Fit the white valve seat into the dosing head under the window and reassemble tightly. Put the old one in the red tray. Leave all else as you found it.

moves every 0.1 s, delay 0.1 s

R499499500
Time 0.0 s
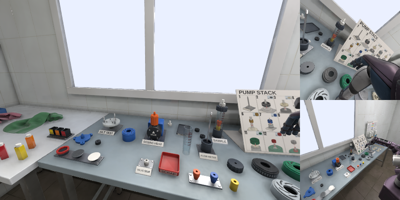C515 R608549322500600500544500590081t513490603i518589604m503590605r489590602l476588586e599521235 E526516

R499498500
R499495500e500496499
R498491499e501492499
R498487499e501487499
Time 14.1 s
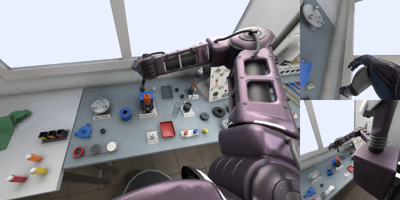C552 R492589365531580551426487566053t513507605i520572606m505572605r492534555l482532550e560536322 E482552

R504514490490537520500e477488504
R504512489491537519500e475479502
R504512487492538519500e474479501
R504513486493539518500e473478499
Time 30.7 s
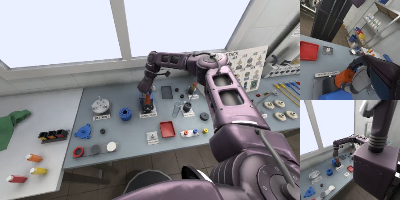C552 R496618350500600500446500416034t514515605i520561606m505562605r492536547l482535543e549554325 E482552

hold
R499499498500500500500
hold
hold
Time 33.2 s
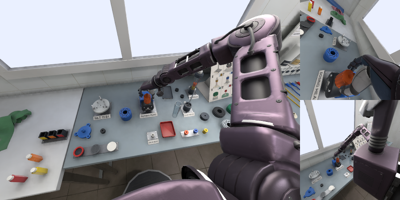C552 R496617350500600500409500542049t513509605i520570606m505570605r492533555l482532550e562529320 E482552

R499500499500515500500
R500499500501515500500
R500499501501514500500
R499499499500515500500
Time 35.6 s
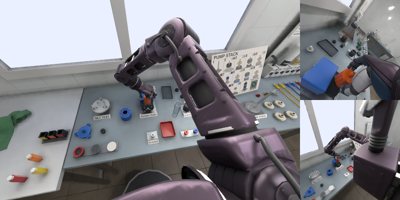C552 R496618350500600500600500507045t513511604i520568605m505567605r492533555l482532550e517532322 E482552

R500500498500499500500t500504500i500495500m500495500
R500499498500499500500t500504500m500495500
R499499499500497500500t500499500i500495500m500495500
R499499499500489500500i500495500m500501500
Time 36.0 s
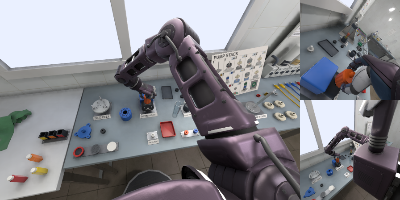C552 R497618350500600500600500509037t513514604i520563605m505562605r492533555l482532550e517532322 E482552

R499499499500479500500i500498500m500501500
R499499499500465500500t500507500i500498500m500496499
R499499499500453500500t500513498i500495499m500492498r500500498l501500498e524489502
R499499498500446500500m500493498e534493504
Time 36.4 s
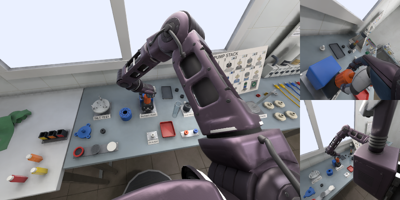C552 R497618351501600500590500544035t513514605i520562606m505562605r492533555l482532550e519529321 E482552

R500499498500444500500t500512498i499494499m500493498r500500497e543498505
R499499498500445500500t500513498i499493499m500492498l501500498e552507506
R499499498500445501500t499515497i499492498r500500498e565519505
R499499499500446501500t499516497i499491498m500490497r500500498l501500498e571528500
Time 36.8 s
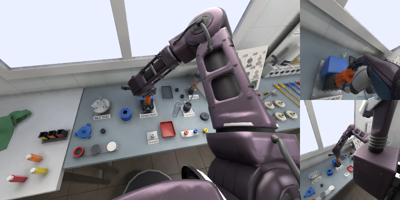C552 R496618350501600500532500595034t514516604i520562605m505562605r492533552l483533547e535528323 E482552

R499499499500446501500r500500498l500500498e571533493
R499499499500446500500r500500498l500500498e562532488
R500499499500445500500r500500498e552524485
R500499499500449500500e532510488
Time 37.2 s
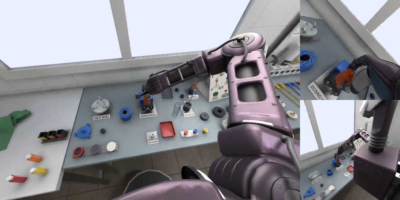C552 R496618350501600499458501591033t513516604i520562605m505562605r492533550l483533545e562539321 E482552

R500499498499453501500
R499499498499460501500r499501499l500501499
R500498499500468501500e490479501
R500498500501475500500e498500501
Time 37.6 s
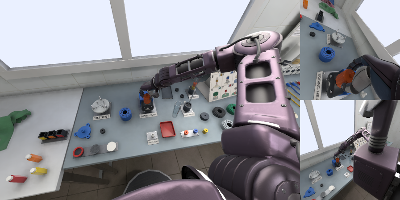C552 R496618350501600499410501544033t512516605i520561605m505562605r492534548l482533544e567535319 E482552

R499498500501477500500t501510498i499495499m500493498r500501499l500501499
R499498499500476500500t500511498e514535498
R500498499500468500500r500501499
R500498499500459500500r500501499l500501499
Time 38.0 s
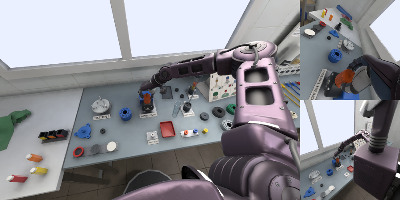C552 R496618350501600500401501516034t513515605i520562605m505561605r492534548l482534543e570543319 E482552

R499498499500452500500t499512498i500494499
R499497499500447500500t499514497i499492499m500492498r500501500e468517512
R499497499500445500500t499515496m500491497
R499497498500444500500t499516496i499491498m500490497e451499513
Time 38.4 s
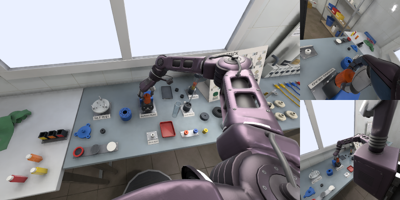C552 R496618350501600500413501450034t514516605i520562605m505562606r492535547l482535542e563554321 E482552

R499497498500456500500e455491511
R499496499501477500500
hold
hold
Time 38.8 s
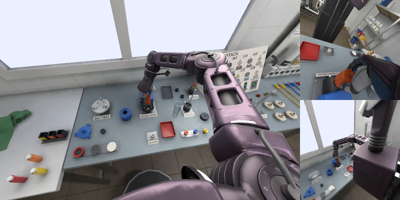C552 R496618350500600500447500415033t514515604i520561605m505561605r492536547l482535542e548554325 E482552

hold
R499499498500500500500
hold
hold
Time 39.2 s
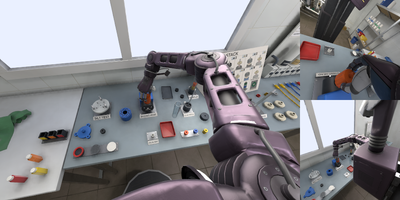C552 R496618350499600500447500415033t514515604i520561605m505561605r492536547l482535542e548554325 E482552

Rt498517496i499493498m501492497
R499499498
hold
hold
hold
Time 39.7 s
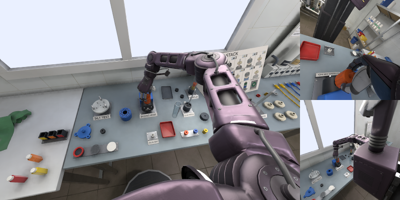C552 R496618350500600500447500415033t513515604i520561605m505561605r492536547l482535542e548554325 E482552

hold
R499497499500501500500t499508499i500497500m500496499
R499496499500503499500t500499500i500501500m500501500
R499496499500511499500t500498500i500502500m500502500
R499497499500521500500t500496500i500504500m500504500
